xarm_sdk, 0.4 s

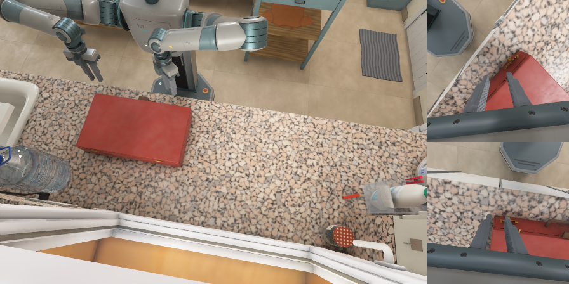R 405 -227 1045, 15 0 -99, 0 100 0, 30. L 409 144 1055, 19 5 -98, 64 76 16, 41. Base. Camera 941 426 1987, -31 -4 -95, -17 99 1
right.set_servo_cartesian([405.4, -227.0, 1045.3, -179.8, 8.4, -179.9])
right.set_gripper_position(199)
left.set_servo_cartesian([408.8, 144.2, 1054.6, 171.0, 6.5, 139.0])
left.set_gripper_position(272)
base.move(0.0, 0.0, 0.0)

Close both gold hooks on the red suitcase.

right.set_servo_cartesian([409.1, -208.4, 1027.3, -180.1, 11.0, -180.0])
left.set_servo_cartesian([407.1, 181.5, 1045.4, 175.3, 8.7, 153.4])
left.set_gripper_position(239)
